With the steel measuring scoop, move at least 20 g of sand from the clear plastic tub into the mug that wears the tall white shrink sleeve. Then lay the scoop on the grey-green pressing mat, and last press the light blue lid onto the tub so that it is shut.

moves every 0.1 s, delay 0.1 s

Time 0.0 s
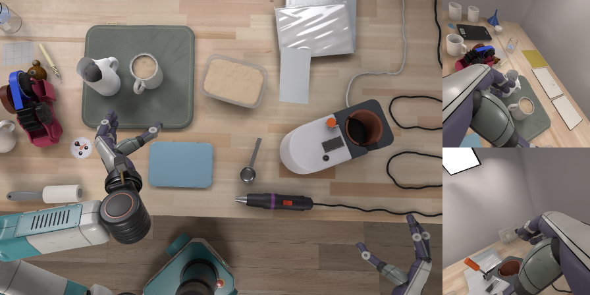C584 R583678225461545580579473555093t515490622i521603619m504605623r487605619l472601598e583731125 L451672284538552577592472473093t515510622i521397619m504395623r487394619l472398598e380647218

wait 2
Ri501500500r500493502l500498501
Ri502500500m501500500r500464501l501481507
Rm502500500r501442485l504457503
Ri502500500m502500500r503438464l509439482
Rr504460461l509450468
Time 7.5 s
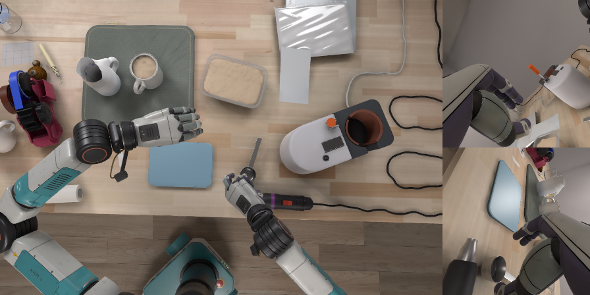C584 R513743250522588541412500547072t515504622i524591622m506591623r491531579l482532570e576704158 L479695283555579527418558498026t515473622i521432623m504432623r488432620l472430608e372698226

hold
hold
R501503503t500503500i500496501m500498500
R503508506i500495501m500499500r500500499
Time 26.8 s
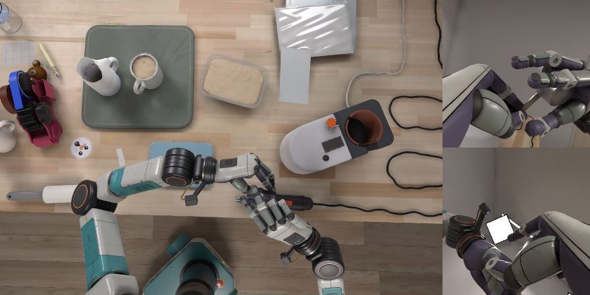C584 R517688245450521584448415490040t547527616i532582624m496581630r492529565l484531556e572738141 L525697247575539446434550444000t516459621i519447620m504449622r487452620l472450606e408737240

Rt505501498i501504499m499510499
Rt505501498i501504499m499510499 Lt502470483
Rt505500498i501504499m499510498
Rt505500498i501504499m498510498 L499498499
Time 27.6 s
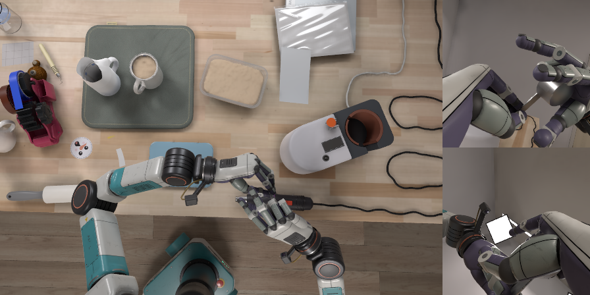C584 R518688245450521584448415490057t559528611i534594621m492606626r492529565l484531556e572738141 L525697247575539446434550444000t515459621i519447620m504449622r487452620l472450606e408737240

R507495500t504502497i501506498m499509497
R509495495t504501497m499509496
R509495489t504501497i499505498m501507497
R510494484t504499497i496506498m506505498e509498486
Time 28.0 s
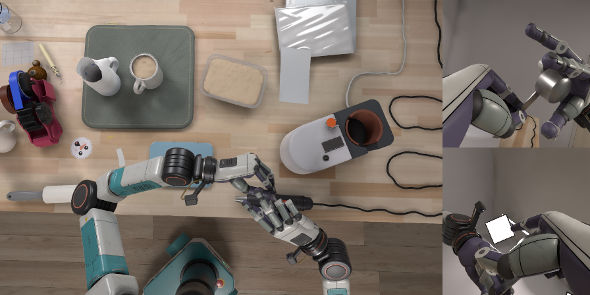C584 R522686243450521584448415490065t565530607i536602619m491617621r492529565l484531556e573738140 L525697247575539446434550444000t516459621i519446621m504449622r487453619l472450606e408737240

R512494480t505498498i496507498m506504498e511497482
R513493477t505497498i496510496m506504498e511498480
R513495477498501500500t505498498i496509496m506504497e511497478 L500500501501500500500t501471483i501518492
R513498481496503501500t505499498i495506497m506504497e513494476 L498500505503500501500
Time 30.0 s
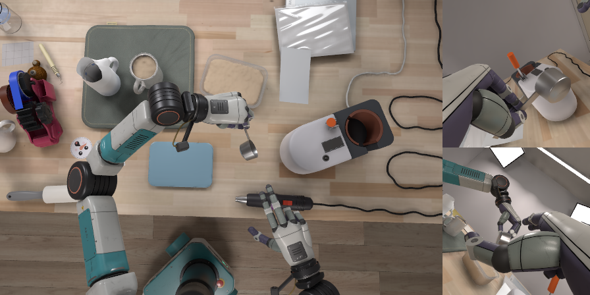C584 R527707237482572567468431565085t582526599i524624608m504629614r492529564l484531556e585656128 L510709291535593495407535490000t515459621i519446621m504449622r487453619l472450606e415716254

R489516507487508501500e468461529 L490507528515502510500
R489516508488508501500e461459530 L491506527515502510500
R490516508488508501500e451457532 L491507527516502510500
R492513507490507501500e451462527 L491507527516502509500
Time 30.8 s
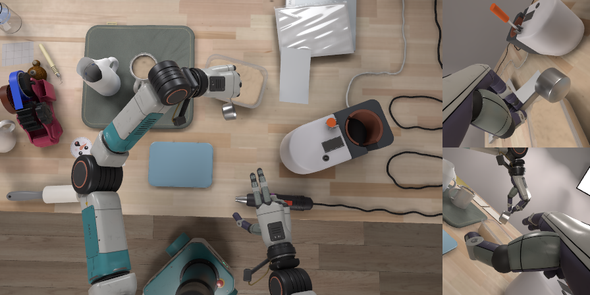C584 R522717241490587549483450585085t582526599i524624608m504629614r492529564l484531556e558632146 L501715316509593535400508506000t515459621i519446621m504449622r487453619l472450606e419710257

L490508527516502510500
L490508527515503510500t499471484i501519492r501503499
L491508528515503509500
L492508525514502509500
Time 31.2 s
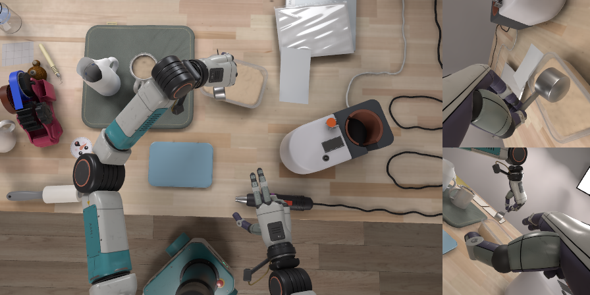C584 R522717241490587549483450585085t582526599i524624608m504629614r492529564l484531556e557631146 L496719331496581558401489510000t515459621i519446621m504449622r487453619l472450606e421709257

L492507522513501508500
L494505516510501506500
L496503510506501504500
L497501505503501502500
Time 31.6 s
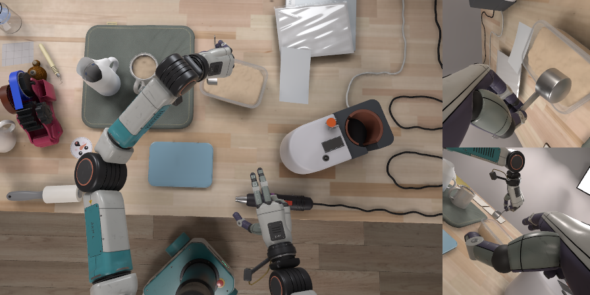C584 R521718242490587549483450585085t582526599i524624608m504629614r492529564l484531556e557631146 L493722339490571569403478509000t515459621i519447621m504449622r488453620l472450606e422710257

L498499501502500500500
hold
hold
L502499499
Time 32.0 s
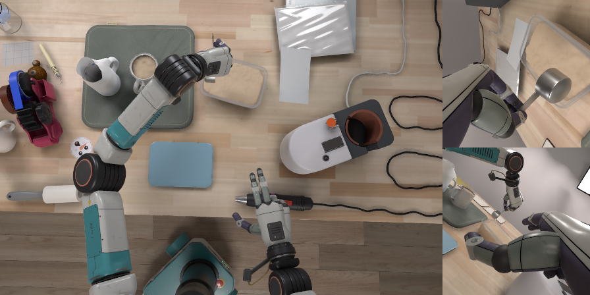C584 R521717241490587549483450585085t582526599i524624608m504629614r492529564l484531556e557631146 L492722339490570571403477508000t515459621i519447621m504449622r488453620l472450606e421710257

Lt499470483i500518492m500507497
L501500499
L499503498501500501500i500517493
L499508497502500502500i499515494m501506497
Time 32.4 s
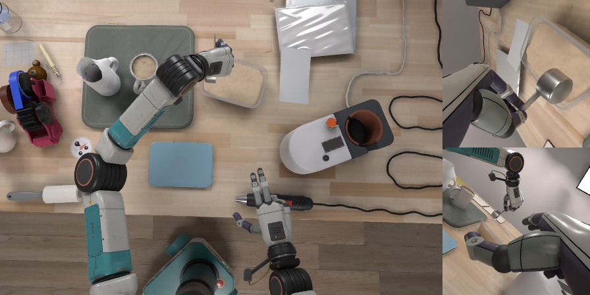C584 R522717241490587549483450585085t582526599i524624608m504629614r492529564l484531556e557631146 L493722339490570571403477509000t515459621i522447621m503449622r487452620l472450606e422710257

L501514497502501503500
L504518497502501503500
L507520498i495503499r501507497
L509518499501500499500i495500500r502508496
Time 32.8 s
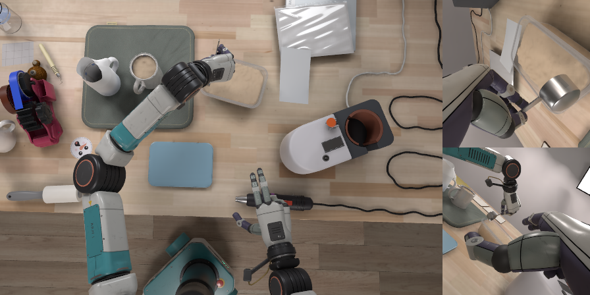C584 R522717241490587549483450585085t582526599i524624608m504629614r492529564l484531556e557631146 L494728338488567573404473509000t515461622i527450620m504449623r487450621l472450606e420712256

L511516499501500498500t500468482i495504499
L512513500501500496500t500471483i496515494m501507496r502505497
L512511500500500494500t500473484i497520492m501508496r501504498
L513509500500500492500r501506497
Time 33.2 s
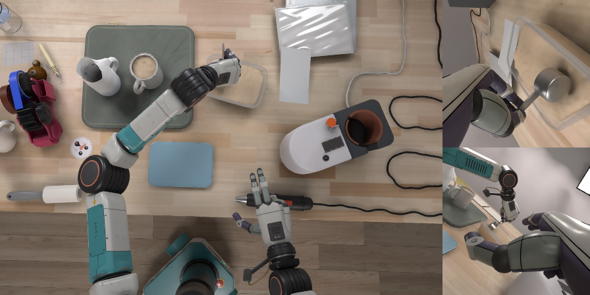C584 R521717241490587549483450585085t582526599i524624608m504629614r492529564l484531556e557631146 L499736338491567574403479508000t514458621i520445621m504447623r487450620l472450606e422716256

L513507500500500489500i500520491m501510495r502508496
L512505500501500487500i499515494r502510495
L510504500501500485500i499512495r503512495
R500500500 L509504500501500483500t503470483i498509496r502513494
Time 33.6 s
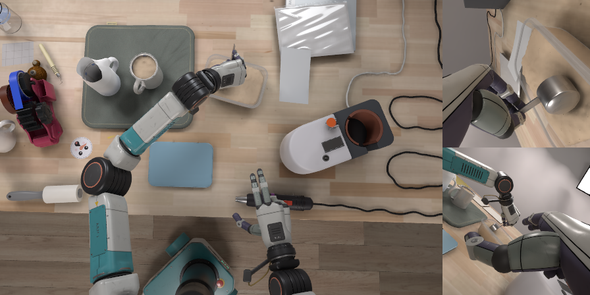C584 R521717241490587549483450585085t582526599i524624608m504629614r492529564l484531556e557631146 L505738338504567574400497509000t512461622i525451620m504448623r487446621l472450606e422720254

L506503501501500482500t504469482i496501499m500509495r503514494
L503500500501500482500t505469483i497504498r503516493
R500499500 L501499500501500482500t507469483i499508497
L501500500502500481500t507471484i499511495m502509496
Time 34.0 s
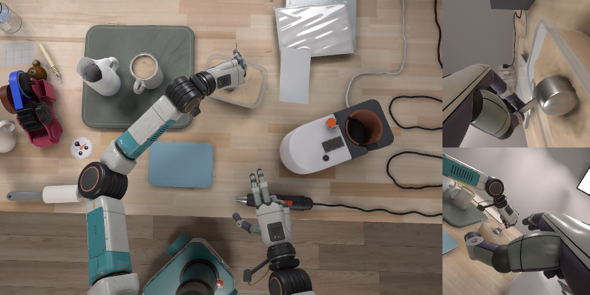C584 R521717241490587549483450585085t582526599i524624608m504629614r492529564l484531556e557632146 L507738339519564575402519509000t511459621i521448620m502447623r487446622l472450606e419724252

L500499500502500481500
L500498499501500482500
L499496499501500482500i498509496m501510495
L498494500501499483500
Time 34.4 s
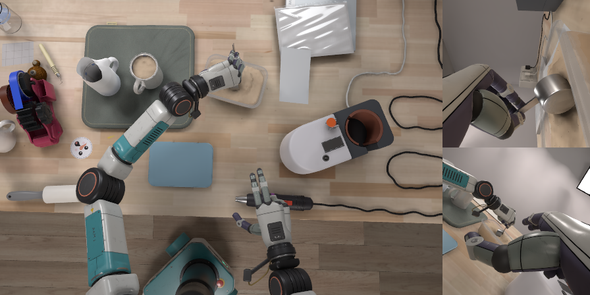C584 R521717241490587549483450585085t582526599i524624608m504629614r492529564l484531556e557631146 L508738339535555576411544509000t512460621i523448620m504447623r488446621l472450606e415729248

L497490500501499485500t507470484
L497486500501499488500i498513495m501508496r501510495
L497484500501500492500i498516494m501506497r500507497e502506497
L497483500501500494500
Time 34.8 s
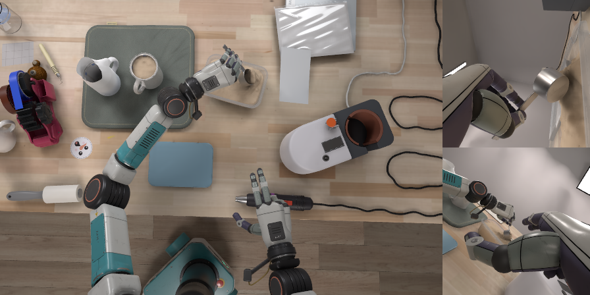C584 R522717241490587549483450585085t582526599i524624608m504629614r492529564l484531556e557631146 L507732339545546577422562509000t515459621i524445621m503449623r488453619l472450606e417738243

L498487500r501504498
L499492499500500498500t504469482i494509496r502506497
Li493507497r502507496
Li494509496r501508496
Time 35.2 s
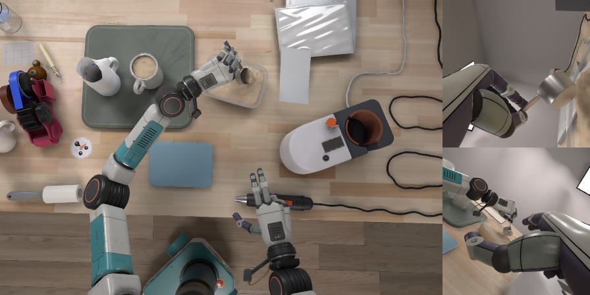C584 R522717241490587549483450585085t582526599i524624608m504629614r492529564l484531556e557631146 L506728339547544577424565510000t516459621i524445621m503449623r488452619l472450606e416737243

Lt504471483i496517493m501507496r501505497
L500499500t503473484i498522491r501503498
hold
hold
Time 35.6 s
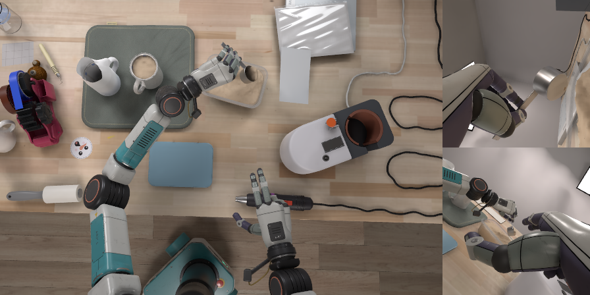C584 R522717241490587549483450585085t582526599i524624608m504629614r492529564l484531556e557631146 L506728339547544577424565510000t516458621i521444621m503449622r488453618l472450606e417737243

hold
Lm502506497r500502499
hold
hold
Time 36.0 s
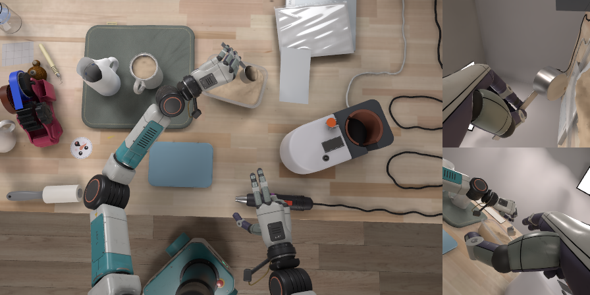C584 R522717241490587549483450585085t582526599i524624608m504629614r492529564l484531556e557631146 L506728339547544577424565510000t516458621i520445621m504449622r488453618l472450606e417737243

Lm501508496
hold
hold
L499499499
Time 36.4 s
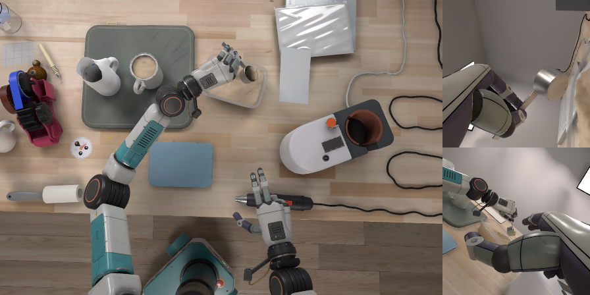C584 R521717241490587549483450585085t582526599i524624608m504629614r492529564l484531556e557631146 L506728339547544577424565510000t516458621i520445621m503449622r488453618l472450606e416737243

Lt502473484r501501499
R501500500
hold
hold
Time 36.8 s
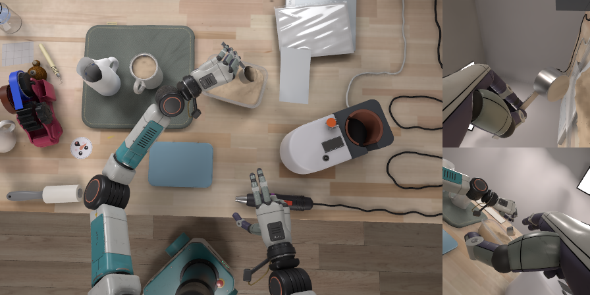C584 R521717241490587549483450585085t582526599i524624608m504629614r492529564l484531556e557631146 L507728339547544577424565510000t516458621i520445621m503449622r488452618l472450606e417737243

hold
hold
L499499499r500501500
L498499499
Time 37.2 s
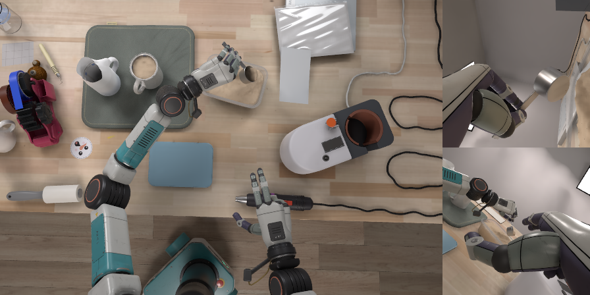C584 R522717241490587549483450585085t582526599i524624608m504629614r492529564l484531556e557631146 L507728339547544577424565510000t516458621i520445621m503449622r488452618l472450606e417738243

L497498500
L494495500499501499500
L490491500498503498500
L484486501497504497500
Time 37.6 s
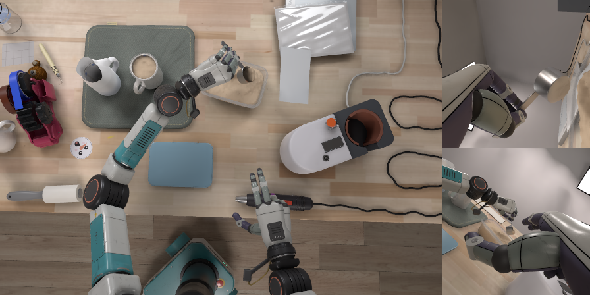C584 R521717241490587549483450585085t582526599i524624608m504629614r492529564l484531556e557631146 L504726339549544575425566510000t516458621i520445621m503449622r488451619l472450606e416737243

L478482502496505496500
L473477502495507495500
L468473502494509494500
L464470503493509494500
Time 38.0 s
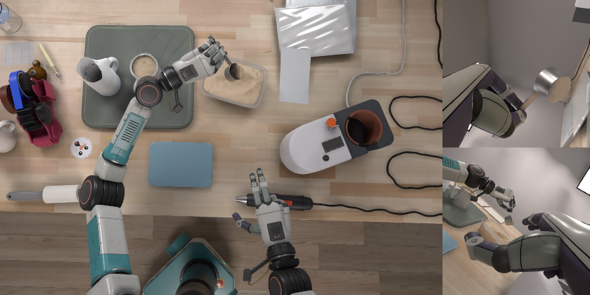C584 R521717241490587549483450585085t582526599i524624608m504629614r492529564l484531556e557631146 L495719339558545568430571512000t515458621i520445621m503449622r488451619l472450606e414736244

L463469503493508494500e488480507
L464469501494506494500
R500499499 L467470499495502495500
L472473497495498496500
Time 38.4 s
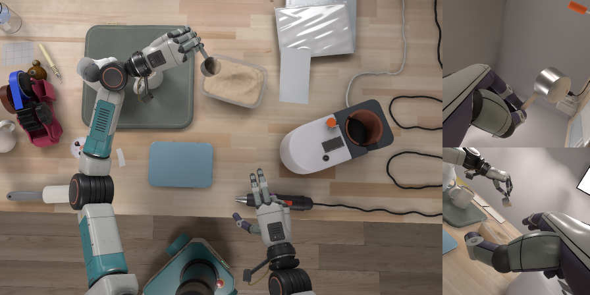C584 R521717241490587549483450585085t582526599i524624608m504629614r492529564l484531556e557631146 L480705340569545557439578512000t515458621i520445621m503449622r488451619l472450606e409728246

R500500501 L475476496496493497500
L477477493498489499500
L481479490498486500500t501473485
L484480489499483500500
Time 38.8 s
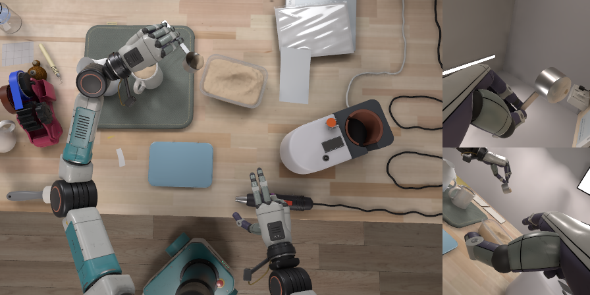C584 R521717241490587549483450585085t582526599i524624608m504629614r492529564l484531556e557632146 L468694337561546564440580499000t515458621i520446621m503449622r488451619l472450606e395723240

L487481489499483501500
L490483490499485501500e473480486
L492485491500486500500e482486489
L492486491500487500500e489495491
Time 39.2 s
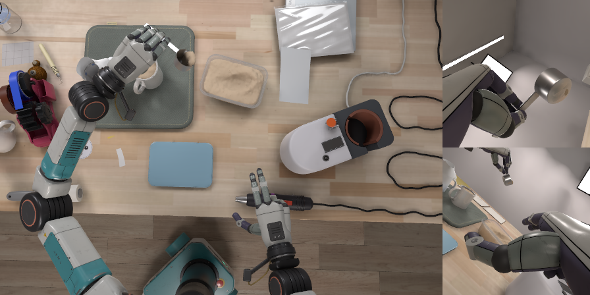C584 R521717241490587549483450585085t582526599i524624608m504629614r492529564l484531556e557632146 L462687333543547577442580484000t515458621i520446621m503449622r488451619l472450606e384716234

L490485491499487501500e500509496
L488485492499485501500e511521501
L487483492499483500500
L487482491499482500500m502509495r500501500
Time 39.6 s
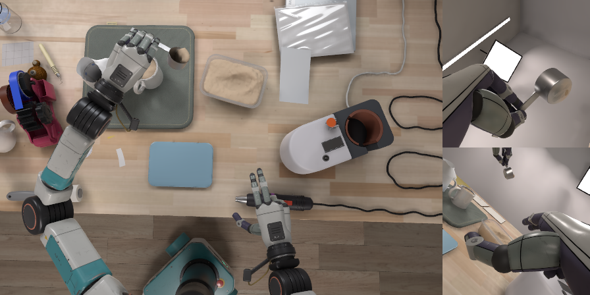C584 R521717241490587549483450585085t582526599i524624608m504629614r492529564l484531556e557632146 L458681330528548583445579473000t515458621i520446621m503449622r488451619l472450606e385720233

L486481490499481501500
L485482490499481501500
L484486490500481501500m500511494r500503499
L482492490500481502500
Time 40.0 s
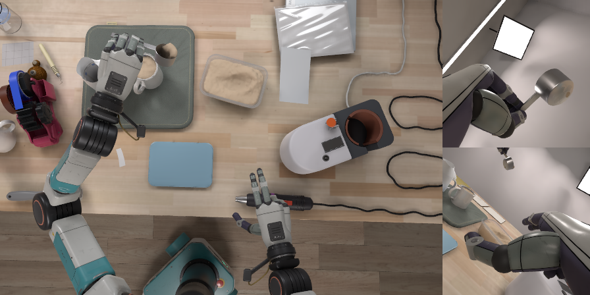C584 R521717241490587549483450585085t582526599i524624608m504629614r492529564l484531556e557631146 L450673325500549587455578456000t515459621i520446621m506448623r488450620l472450606e390723236

L480498490500481502500t502472484i500518492m499512493
L479503490500482503500m498513493
L477510490500482504500
L475515490500482504500t503471484i499517493m502507497
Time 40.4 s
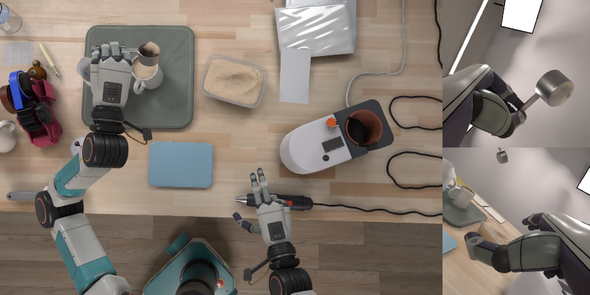C584 R522718241490587549483450585085t582526599i524624608m504629614r492529564l484531556e557631146 L441674322478549584465577446000t514459621i521447621m502449622r487451620l472450606e390723236

R499499499 L473517490501481504500
L474519492501481504500
R502500500 L476520492500482504500i498514494m502509496e497508492
L475520492500482505500e496506492
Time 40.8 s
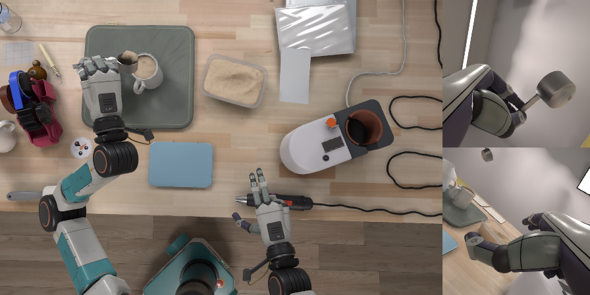C584 R521717241490587549483450585085t582526599i524624608m504629614r492529564l484531556e557631146 L428682317452546575477576439000t514459621i522447620m503448623r487450620l472450606e390729233

L473520491500482505500i499516493m502509495e497507492
L473521492500482504500t504472484i502522490e498508492
L473520492500482504500i501521490e498507493
L472519491501482504500i498515494m502509495e498507492
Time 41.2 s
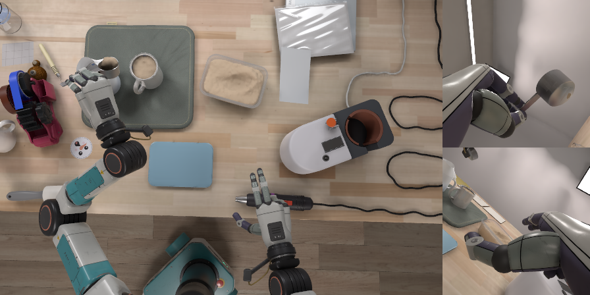C584 R522717241490587549483450585085t582526599i524624608m504629614r492529564l484531556e557631146 L416691313431542559489575434000t515459622i522447621m503449623r487450620l472450606e389732229

L474518492501483504500
L477516494500485503500i498512495
L482513495500487502500i497510496m500510494
L486510495500490502500
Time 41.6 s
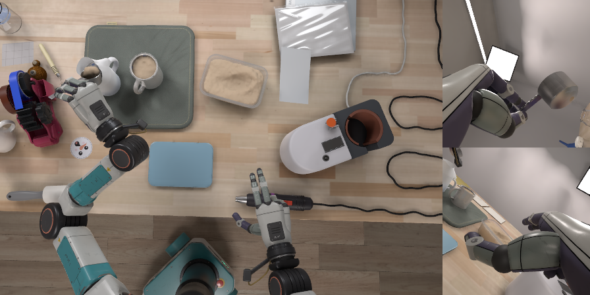C584 R521717241490587549483450585085t582526599i524624608m504629614r492529564l484531556e557631146 L405698309417537541501575434000t516460622i523448620m505448623r487449620l472450606e388735226

L490507497500493502500
L494504498500496501500i497512495m503507497
L497501499
Li498514494
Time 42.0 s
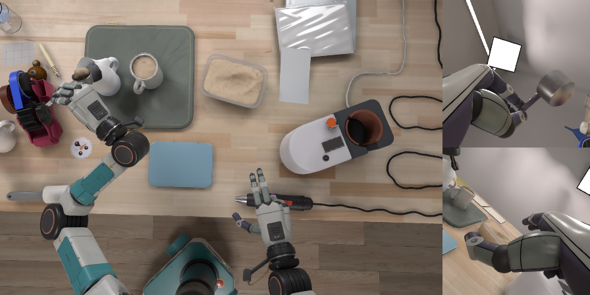C584 R521718241490587549483450585085t582526599i524624608m504629614r492529564l484531556e557631146 L401701308413535533505575434000t515458621i520446621m503448623r487450620l472450606e388736225

Lt502472484i500519492m502510495
R500499499
hold
R500500501 Li500518492m500511493
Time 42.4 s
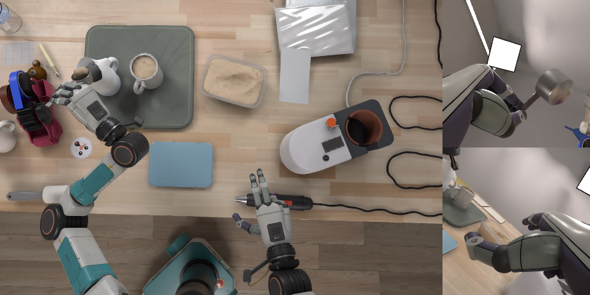C584 R522717241490587549483450585085t582526599i524624608m504629614r492529564l484531556e557632146 L401701308413536533505575434000t515459621i520447621m506448623r487451620l472450606e388736225

hold
Lm499512493
Li499516493m497514493
Lm498512494
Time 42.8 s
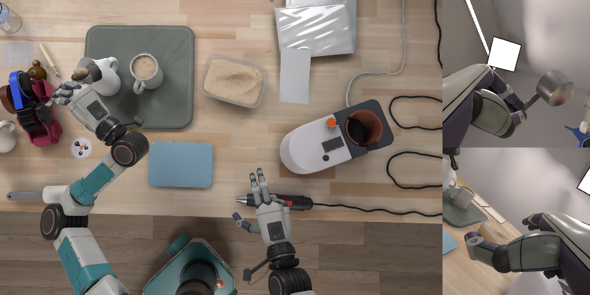C584 R521717241490587549483450585085t582526599i524624608m504629614r492529564l484531556e557632146 L401701308413536533506575434000t515459621i520447621m504449622r487451620l472450606e388736225

Li499515494m502508497
L501499499i496510496m500509495
Lt501470483i495506497m498512493r501505498
Li495505498m500510494
